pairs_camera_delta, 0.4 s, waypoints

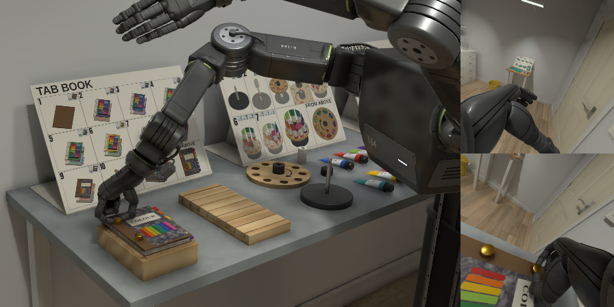R -225 140 1272, -3 94 35, -94 9 -32, 3, tips 11 28 90, 15 50 91, 6 36 59, -9 34 53, -18 33 48. L -141 -206 977, -81 35 47, 38 -31 87, 81, tips 13 10 103, 18 -89 104, 3 -90 105, -11 -90 102, -24 -88 86. Base. Camera 643, 4 -94 -35

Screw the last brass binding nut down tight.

R: position x=+1 y=+0 z=+0 rotation rx=-1.3 ry=+32.8 rz=+13.0 grip=-3 thumb thumb_x=+6 thumb_y=+19 thumb_z=-12 index index_x=+4 index_y=-18 index_z=-12 middle middle_x=+0 middle_y=+0 middle_z=-4 ring ring_x=+0 ring_y=+0 ring_z=-2 little little_x=+1 little_y=+0 little_z=-3 | L: position x=+0 y=+0 z=+0 rotation rx=+0.0 ry=+0.0 rz=+0.1
